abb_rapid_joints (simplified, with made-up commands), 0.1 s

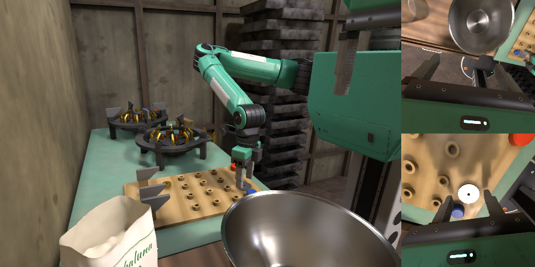R joints 104 30 -119 123 -92 65 150, 440 -98 43, 0 0 -100, -86 -51 0, 62. L joints 137 51 -112 105 122 -98 50, 507 278 377, 0 0 -100, 0 -100 0, 110. Torso joints 571. Base. Camera 828 445 420, -38 -87 -32, -92 40 0
T_ROB_R: MoveAbsJ [104.3,29.8,-119.2,123.1,-91.7,65.0,150.2], v10, fine, tool0;
T_ROB_R: g_MoveTo 61.6;
T_ROB_L: MoveAbsJ [137.4,50.7,-112.2,104.5,121.7,-98.3,50.4], v10, fine, tool0;
T_ROB_L: g_MoveTo 110.0;
Set_torso [570.9];
Set_base [0.0,0.0,0.0];

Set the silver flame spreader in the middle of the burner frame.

T_ROB_R: MoveAbsJ [103.6,29.4,-119.5,122.8,-92.6,64.7,150.1], v40, fine, tool0;
